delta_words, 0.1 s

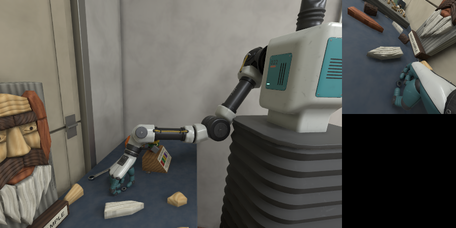R -167 439 554, 0 100 0, -58 0 -81, 15, tips 17 25 106, 17 68 107, 6 44 74, -10 40 67, -21 39 60. Base. Camera 1275, 1 23 97, 100 -4 0

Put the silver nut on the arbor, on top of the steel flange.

R right 0 close 6t500505500i500496500m500500500r500500500l500500500 B500500500
